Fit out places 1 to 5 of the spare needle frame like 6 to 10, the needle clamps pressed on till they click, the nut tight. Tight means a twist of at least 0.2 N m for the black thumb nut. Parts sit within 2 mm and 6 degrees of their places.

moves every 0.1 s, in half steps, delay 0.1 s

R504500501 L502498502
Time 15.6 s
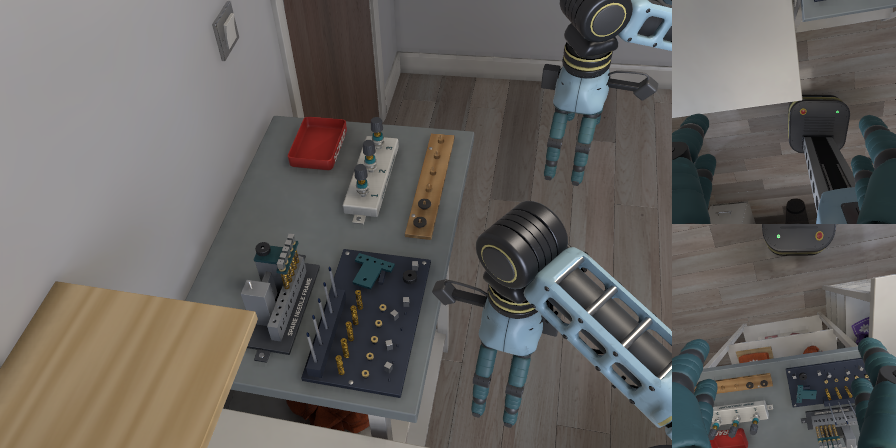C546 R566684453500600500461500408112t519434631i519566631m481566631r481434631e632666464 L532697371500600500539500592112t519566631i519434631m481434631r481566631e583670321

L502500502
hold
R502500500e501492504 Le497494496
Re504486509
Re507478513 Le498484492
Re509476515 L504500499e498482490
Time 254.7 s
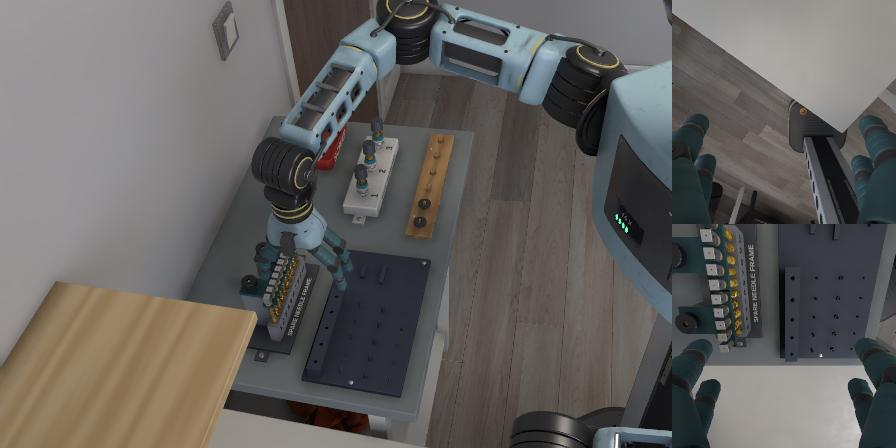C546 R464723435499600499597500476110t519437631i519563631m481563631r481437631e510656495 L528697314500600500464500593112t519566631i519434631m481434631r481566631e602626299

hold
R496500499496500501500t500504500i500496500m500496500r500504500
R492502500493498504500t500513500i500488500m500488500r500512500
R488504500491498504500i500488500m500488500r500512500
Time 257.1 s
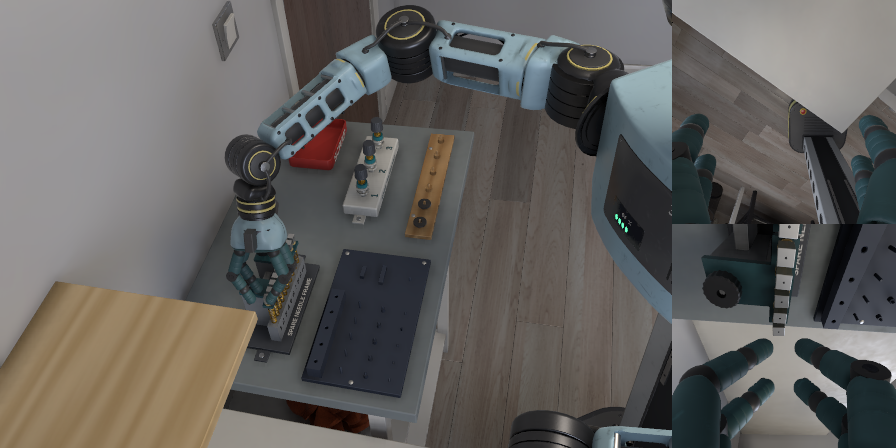C546 R445733433494590458599500486016t519484631i519516631m481516631r481484631e511667498 L528697314500600500464500593112t519566631i519434631m481434631r481566631e602626299

R500508500
R502508500
R502508500
R502508502
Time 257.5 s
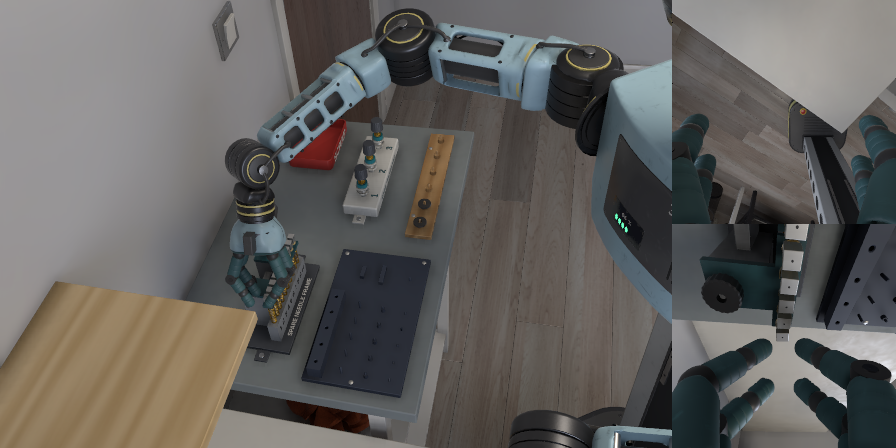C546 R445735432494590456599500486017t519484631i519516631m481516631r481484631e511668498 L528697314500600500464500593112t519566631i519434631m481434631r481566631e602626299

R502508502
R502508502
R504508499
R504508499
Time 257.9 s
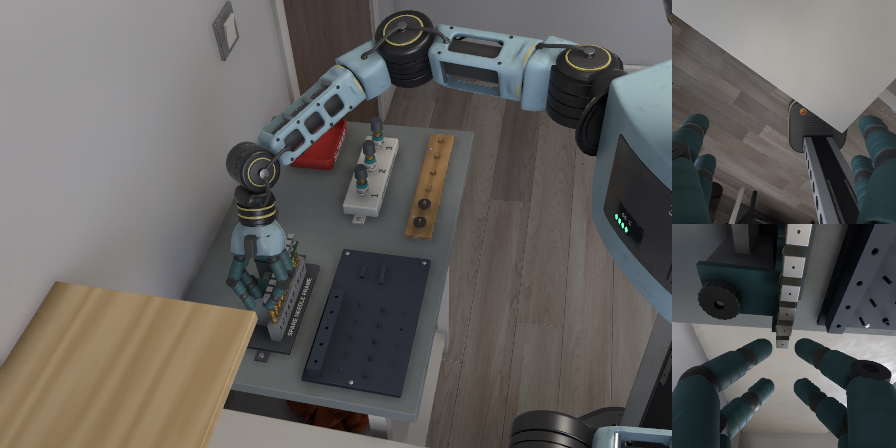C546 R445736433494590456599500486017t519483631i519516631m481516631r481484631e511668498 L528697314500600500464500593112t519566631i519434631m481434631r481566631e602626299

R504506499
R502504502
hold
hold
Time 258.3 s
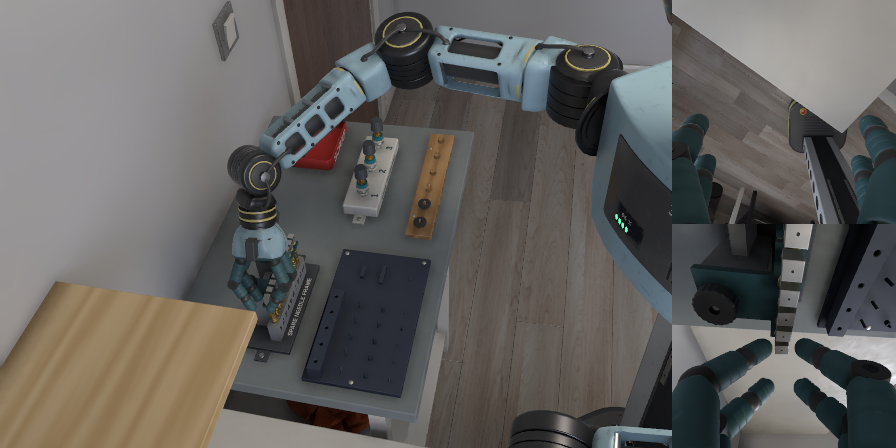C546 R445738432494590457599500486017t519483631i519516631m481516631r481484631e510669497 L528697314500600500464500593112t519566631i519434631m481434631r481566631e602626299

hold
R502498500t500505500i500494500m500495500r500506500
hold
Rt500505500i500494500r500506500
Rt500501500i500494500m500495500r500506500
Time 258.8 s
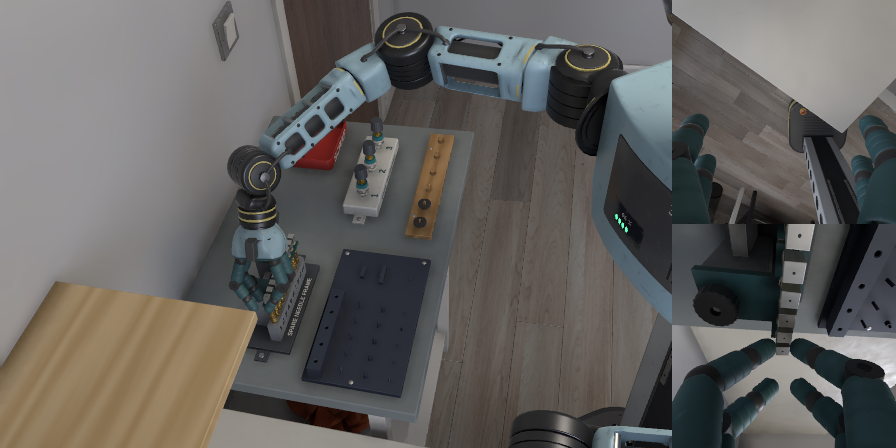C546 R445738432494590457599500486009t519487631i519512631m481512631r481488631e510669497 L528697314500600500464500593112t519566631i519434631m481434631r481566631e602626299

Ri500499500r500506500
Rm500495500
Ri500500499m500495500r500504500
Rt500503499i500495498m500498499r500503499
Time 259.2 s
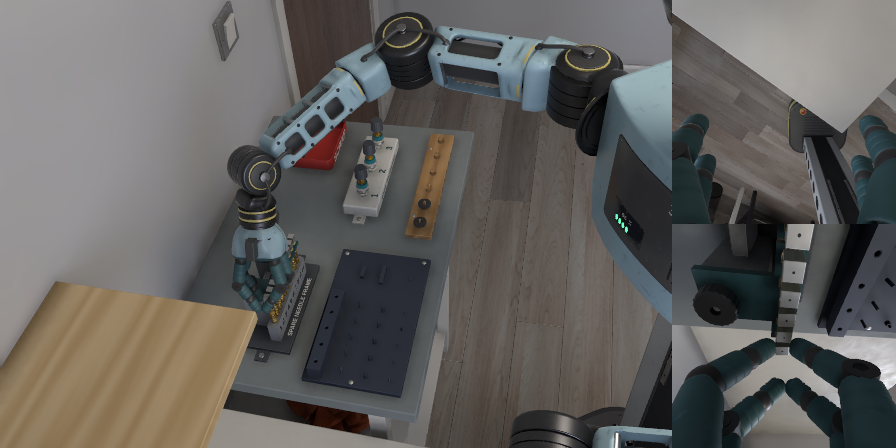C546 R445738432494590457599500486009t519487632i519511632m481508631r481494632e510669497 L528697314500600500464500593112t519566631i519434631m481434631r481566631e602626299

Rt500506498i500489496m500494497r500508496
Rt500507497i500488496m500493496r500509495
hold
Ri500490496
